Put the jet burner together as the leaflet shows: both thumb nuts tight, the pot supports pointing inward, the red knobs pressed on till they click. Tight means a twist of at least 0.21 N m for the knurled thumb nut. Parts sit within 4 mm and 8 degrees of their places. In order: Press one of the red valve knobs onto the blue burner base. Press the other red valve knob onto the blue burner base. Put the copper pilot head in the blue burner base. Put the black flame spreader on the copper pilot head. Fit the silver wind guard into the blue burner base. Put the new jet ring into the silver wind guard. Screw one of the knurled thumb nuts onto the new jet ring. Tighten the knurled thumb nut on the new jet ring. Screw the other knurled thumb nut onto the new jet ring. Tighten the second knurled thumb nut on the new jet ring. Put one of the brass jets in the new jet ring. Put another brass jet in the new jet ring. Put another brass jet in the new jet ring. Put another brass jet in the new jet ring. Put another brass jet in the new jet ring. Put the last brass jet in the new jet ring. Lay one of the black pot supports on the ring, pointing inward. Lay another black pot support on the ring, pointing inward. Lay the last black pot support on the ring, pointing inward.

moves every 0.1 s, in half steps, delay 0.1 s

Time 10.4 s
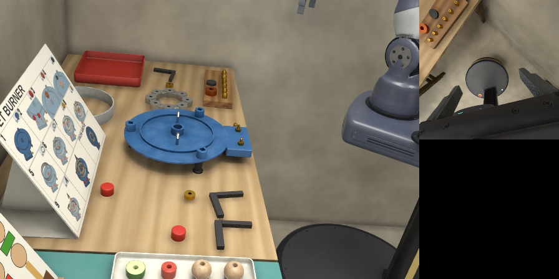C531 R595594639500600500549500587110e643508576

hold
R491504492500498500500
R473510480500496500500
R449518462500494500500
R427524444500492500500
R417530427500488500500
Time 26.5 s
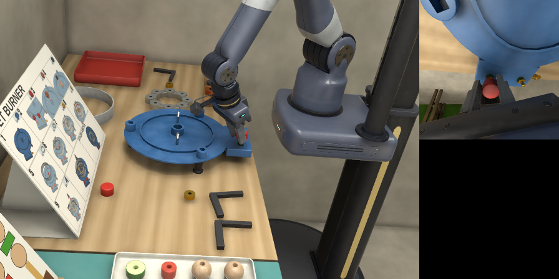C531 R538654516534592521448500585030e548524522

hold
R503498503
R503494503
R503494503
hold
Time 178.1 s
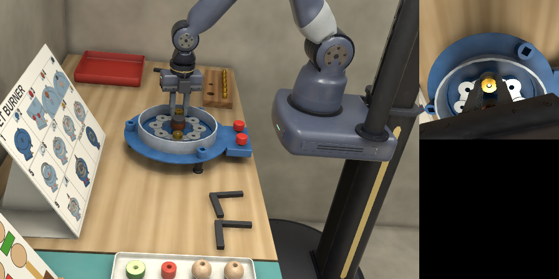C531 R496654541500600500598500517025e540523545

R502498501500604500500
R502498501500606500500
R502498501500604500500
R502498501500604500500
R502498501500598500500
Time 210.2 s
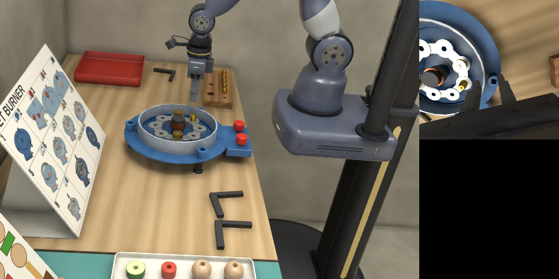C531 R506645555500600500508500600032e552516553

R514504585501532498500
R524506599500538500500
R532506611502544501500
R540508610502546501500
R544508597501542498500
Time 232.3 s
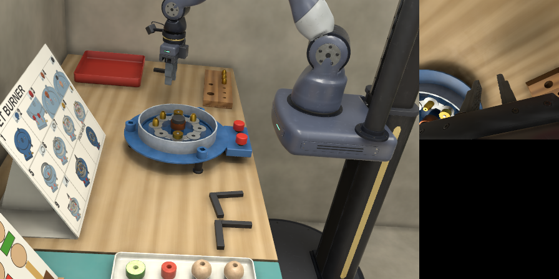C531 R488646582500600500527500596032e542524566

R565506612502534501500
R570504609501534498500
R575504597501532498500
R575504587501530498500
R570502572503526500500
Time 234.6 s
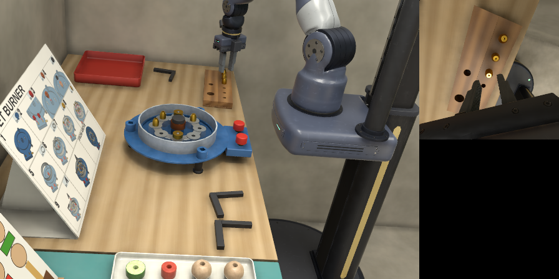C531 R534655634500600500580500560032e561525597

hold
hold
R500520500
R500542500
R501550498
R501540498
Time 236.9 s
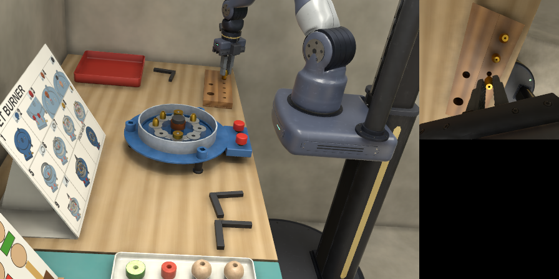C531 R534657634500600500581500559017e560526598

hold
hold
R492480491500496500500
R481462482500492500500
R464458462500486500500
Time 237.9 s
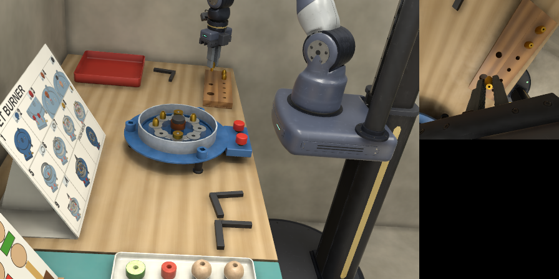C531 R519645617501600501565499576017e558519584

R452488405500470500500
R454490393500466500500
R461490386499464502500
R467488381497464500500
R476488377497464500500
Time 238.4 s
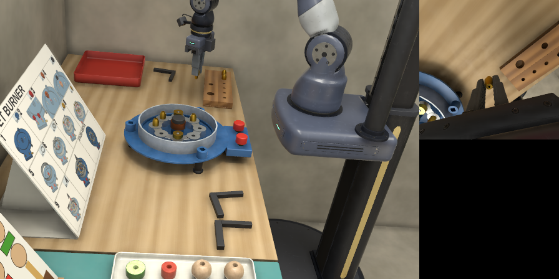C531 R506642589500600501539499592017e554517570

R482488375499462502500
R492488376499462502500
R502490376498462499500
R510492386498464499500
R517494394497466500500
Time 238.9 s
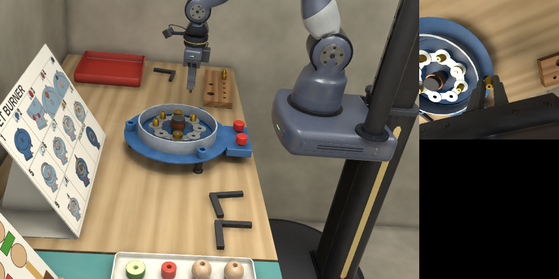C531 R503639555500600501505499600017e555514554

R523498402497468500500
R528506408500470500500
R530522415500472500500
R528534430497476500500
R519538456497484500500
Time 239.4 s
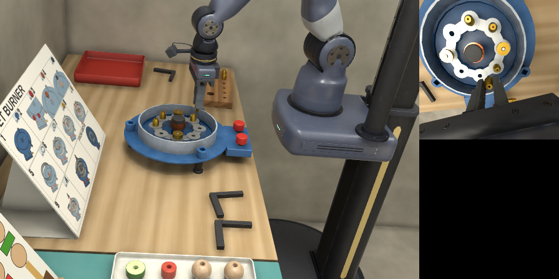C531 R509642530500600501476499597017e557514542

R510534482498492499500
R505524497
R502512501
hold
hold
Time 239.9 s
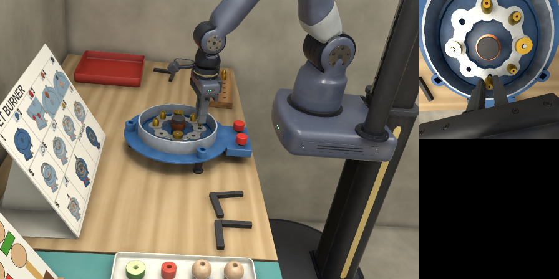C531 R511648526500600500471500596017e552517538

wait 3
R503500503
hold
hold
R500498503
hold
hold
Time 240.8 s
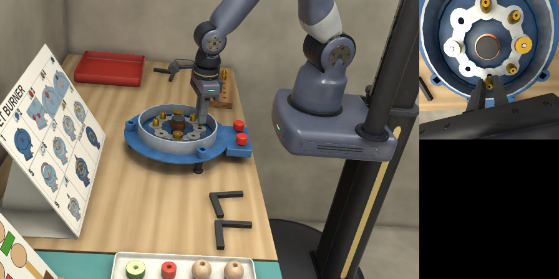C531 R511648526500600500471500596017e552517538

R502504501
R500508503
R500512503
R500514500
R500516500
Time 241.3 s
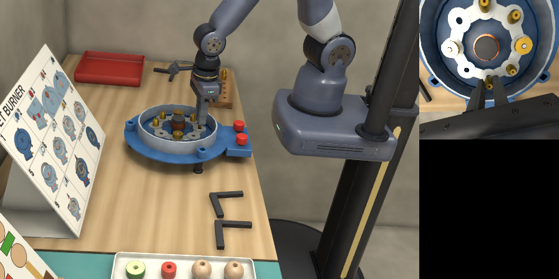C531 R511650526500600500471500596017e551518538

R502514501
R502510501
R502510501
hold
hold
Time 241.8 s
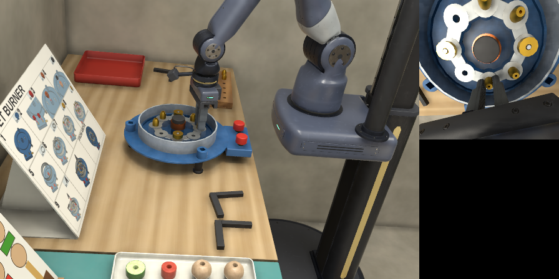C531 R511654526500600500471500596017e548520537

R502502501500500500515
R502502501500500500514
hold
hold
R500496503
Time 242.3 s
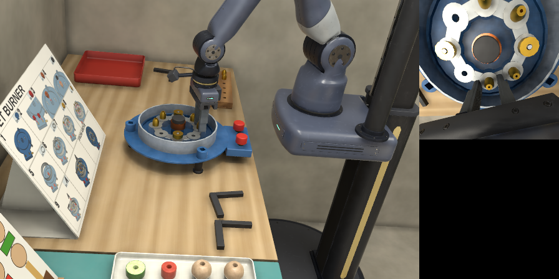C531 R511654526500600500471500596030e547520537

R499476502
R498456506
R488452527499508502505
R476464550500518500500
R470478566500524500500
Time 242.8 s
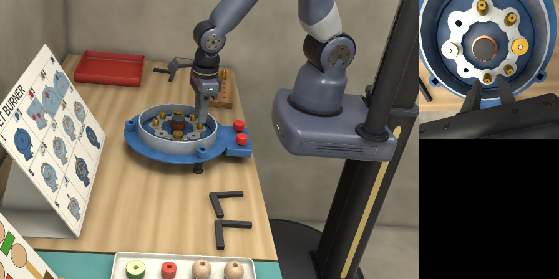C531 R510647528500600500473500596031e553516540

R471490575500526500497
R475496576500524500500
R479500577502524501500
R480502585502526501500
R481502597500530500500
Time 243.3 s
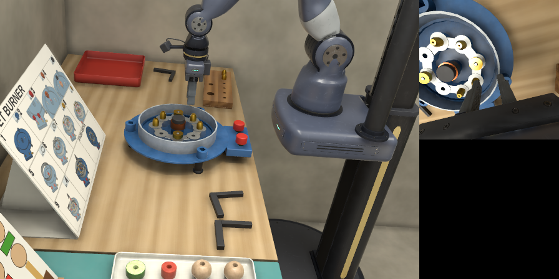C531 R503644548500600500496500600032e551516550

R487504612501534498500
R495504624503536500500
R505506627502536501500
R514504629502536501500
R522504629500536500500
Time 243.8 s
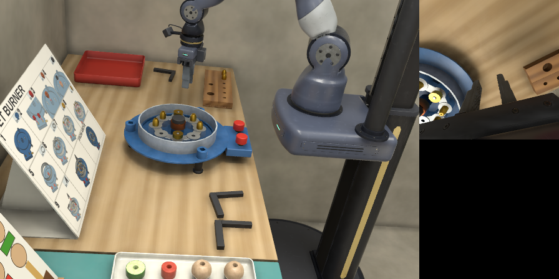C531 R501645578500600500527500596032e549519564

R530506625501536498500
R540506623503536500500
R548506619503536500500
R550504605500532500500
R547504587500526500500
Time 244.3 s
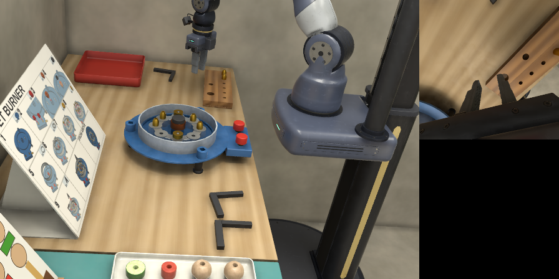C531 R509647609500600500555500584032e552522582

R546504576503522500500
R547506566503520500500
R546506563501520498500
R546508560500520500500
R550512555500520500500
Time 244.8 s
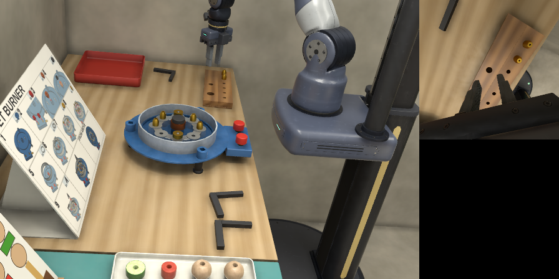C531 R523648632500600500574500567032e558524593

R550514550501518498500
R539518541503514500500
R526520525502510501500
R514516512
R506510502
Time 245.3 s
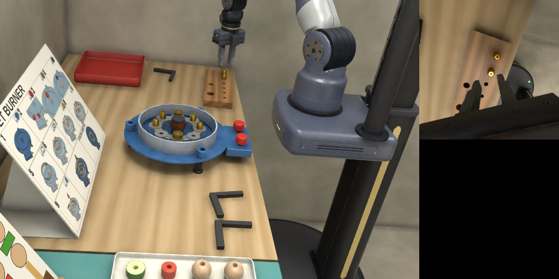C531 R534653644499600500583500556032e562527601

hold
R500502497
hold
hold
hold
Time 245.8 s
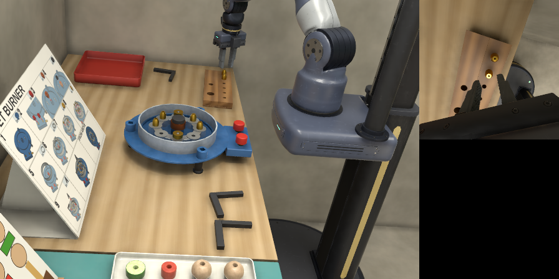C531 R535655645499600500583500555032e562528602

hold
hold
R500498497
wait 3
R501522498
R501544498
R500550500
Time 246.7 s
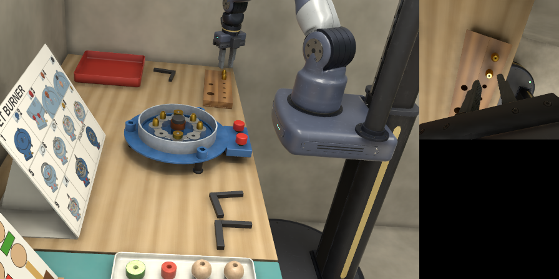C531 R534656644499600500583500555032e561529603

R500540500
R501526498501500498500
R501514498
R500506500500500500500
hold
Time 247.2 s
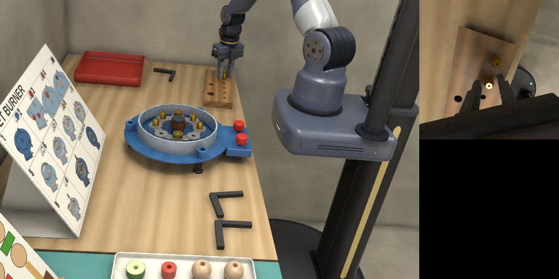C531 R535666644500600501583499555032e558535607

hold
R501498498500500500468
hold
hold
hold
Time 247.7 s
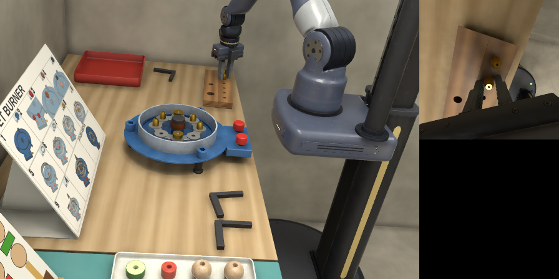C531 R535666644500600500583500555020e558535607

hold
hold
R500496500
R500478500
R501458498
R501450498
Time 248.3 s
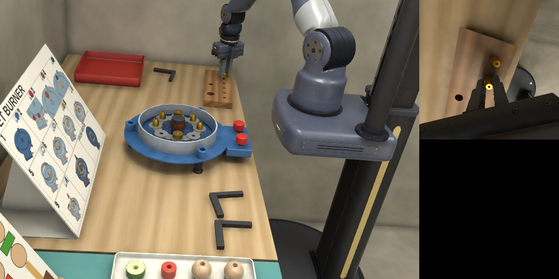C531 R534663645500600500583500555017e558534607

R501454498
R500472497
R500490497
hold
hold
R491480495500498500500
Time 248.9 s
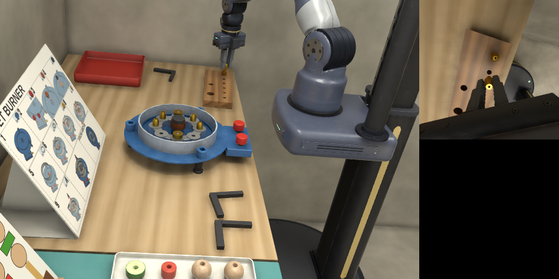C531 R534655644500600500583500555017e561529602

R476462485500494500500
R456458468500486500500
R438466453500480500500
R428474442500476500500
R430482438500476500500
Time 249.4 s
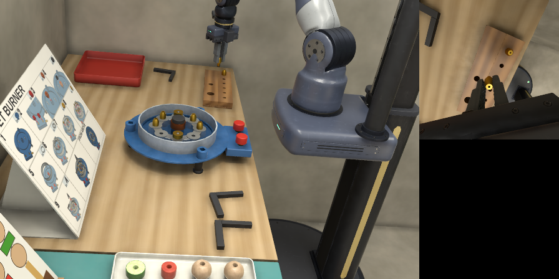C531 R525648638501600500578499563017e559525595

R432486432499474502500
R430490425499474502500
R428492415499472502500
R427492404500470500500
R430490394500468500500
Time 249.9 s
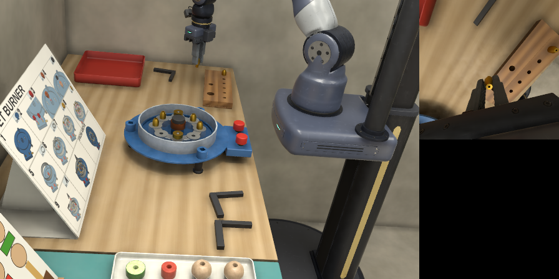C531 R506644619500600500560499580017e551523584

R435490388499466502500
R443490384499466502500
R450490382499468502500
R459490379499468502500
R464490378497468500500
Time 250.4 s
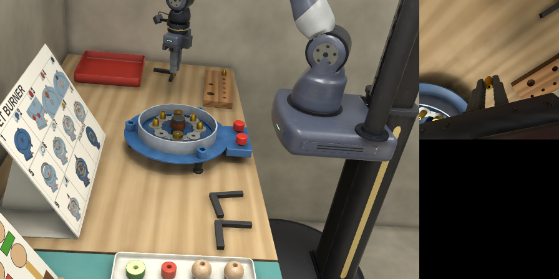C531 R488642589500600501533499594017e544523569

R473490377498468499500
R481490374500468500500
R489490373499468502500
R497492377497468500500
R503492385498470499500
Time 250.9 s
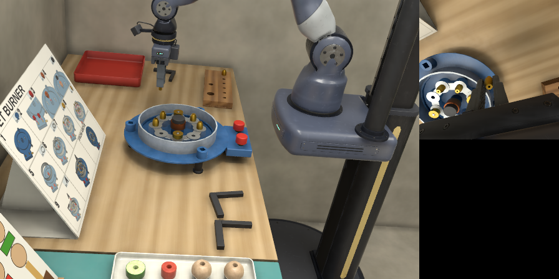C531 R481639555500600501503499600017e542522553

R510494396500474500500
R514500399499476502500
R518508405497476500500
R521522410498476499500
R522532422500480500500
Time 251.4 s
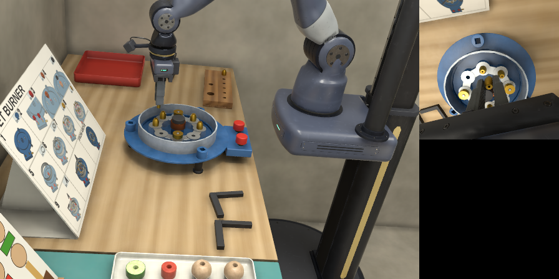C531 R483639526500600501478499598017e543523539

R516536450499488502500
R510532479497494500500
R504522495
R502512501
hold
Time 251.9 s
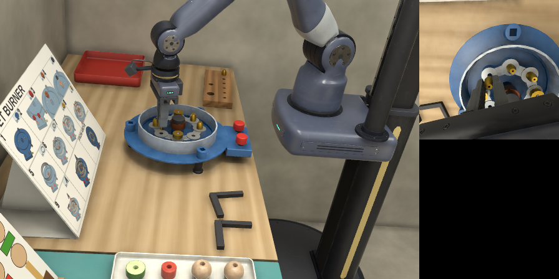C531 R486648514500600500468500595017e539526532

hold
R502498501
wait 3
R503498503
R503498505
hold
hold
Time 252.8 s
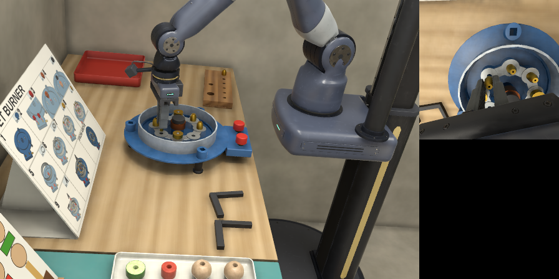C531 R486648515500600500468500595017e539527532

hold
R502504501
R502508501
R502512501
R502514501502500501500
R502516501
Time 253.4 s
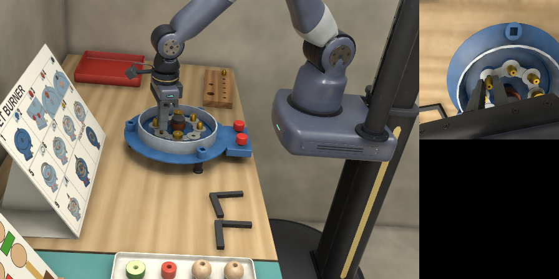C531 R486650515500600500468500595017e538527532

R502514501
R502512501
R502508501
R502504501
hold
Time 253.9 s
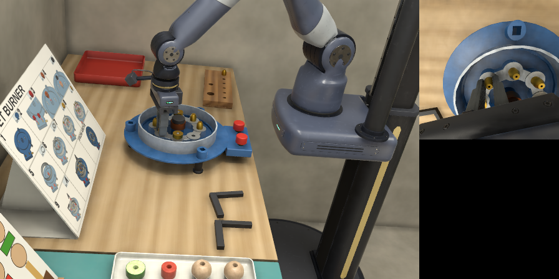C531 R486654515500600501468499595017e536529531

hold
R502502501500500500515
R502502501500500500514
hold
hold
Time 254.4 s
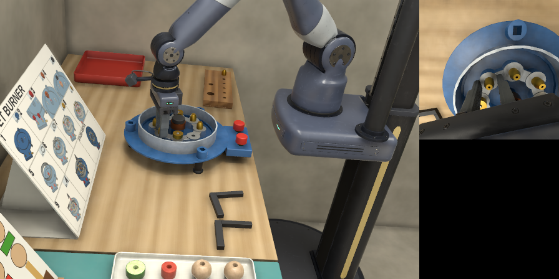C531 R486654514500600501468499595031e536530531

R502486501
R502464501
R496452517500504500500
R487456544500510500505
R480472567498516499500
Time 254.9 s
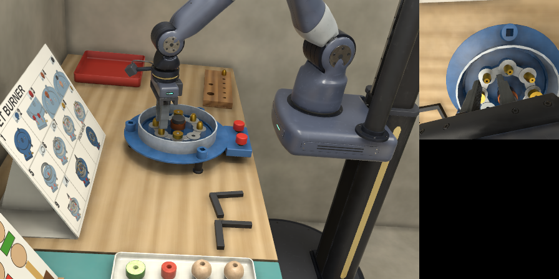C531 R485647517500600501470499595031e539527533

R479484577500520500500
R481492578500520500497
R484496578500520500500
R487500583500522500500
R489500588502522501500
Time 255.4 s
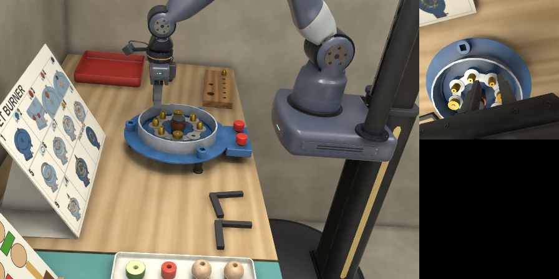C531 R480644537500600500488500599033e539525543

R494502600502524501500
R497502618500528500500
R504504629500532500500
R511504632502532501500
R521504630502532501500
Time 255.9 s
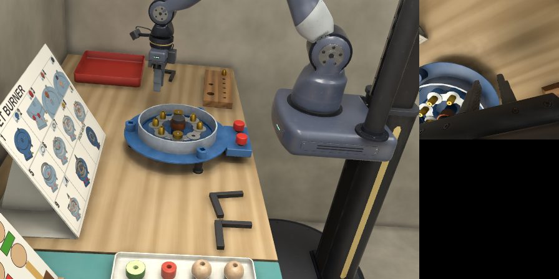C531 R479645568500600500514500599033e538526557

R529502627501532498500
R534504623501532498500
R541504621500532500500
R550504624502532501500
R557502616503530500500
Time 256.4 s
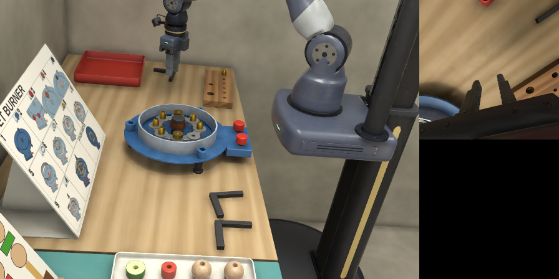C531 R489646602500600499543500590033e541527575

R563502614501532498500
R570502609500532500500
R574504602502530501500
R574504592503528500500
R570504578501526498500
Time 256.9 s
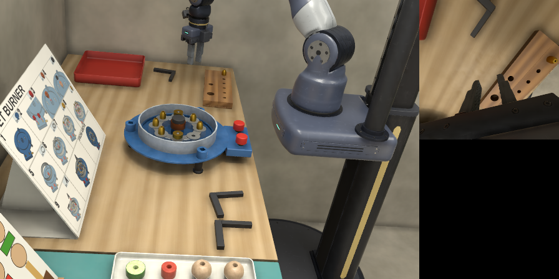C531 R507647631500600500567500574033e549528590

R564504564501522498500
R559504555500518500500
R558504549500518500500
R561508549501520498500
R559512545501518498500
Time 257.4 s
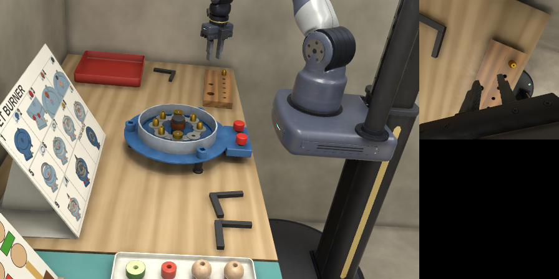C531 R524649647500600500580500560033e558529600

R553516537500514500500
R541518526500512500500
R522518514
R509514505
R503508500
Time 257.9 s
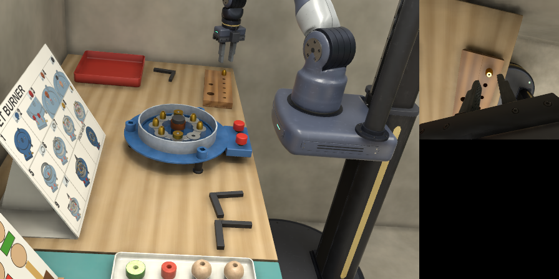C531 R535654655500600500586500551033e562531606

hold
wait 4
R498498496
hold
R500500497
hold
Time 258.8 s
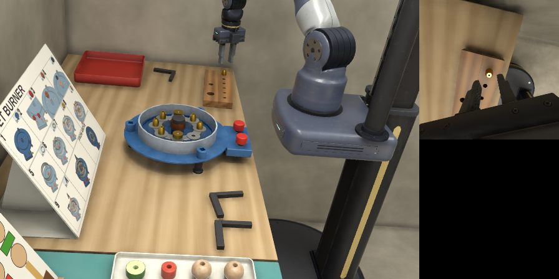C531 R535654654500600500586500551033e562532606

hold
R501522498
R501542498502502501500
R500548500
R500540500
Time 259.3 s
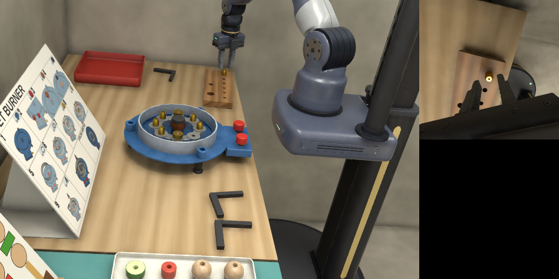C531 R535660654500600500586500550033e561534609

R500528500
R501514498
R501504498
hold
hold
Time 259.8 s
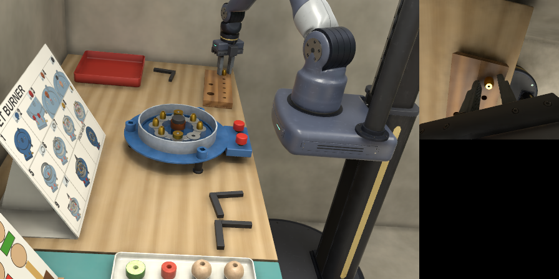C531 R535666654500600501586500550033e559538612

R501500498500500500468
hold
hold
R500498500
hold
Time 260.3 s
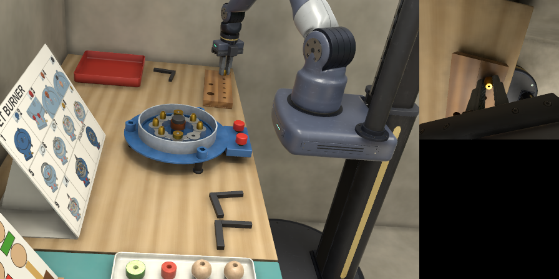C531 R535666654500600500586500550017e559538612

hold
R501486498
R501466498
R500452497
R500452497
R501464498
